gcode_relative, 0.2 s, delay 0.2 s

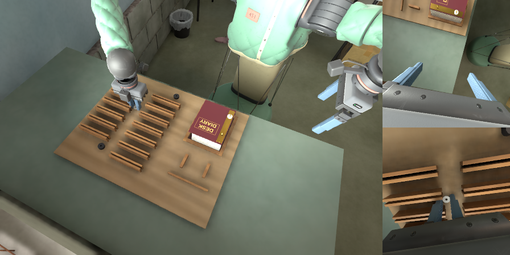R 782 -195 864, 0 0 -100, -26 97 0, 19. L 604 356 1075, 5 -24 -97, -98 -19 0, 110. Base. Camera 1087 260 1530, -45 -29 -85, -57 82 2

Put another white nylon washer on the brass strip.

T1 G91 G1 X0.3 Y-0.2 Z9.5 A0.0 B0.0 C0.0 S0.0
T2 G91 G1 X0.4 Y-0.2 Z-0.1
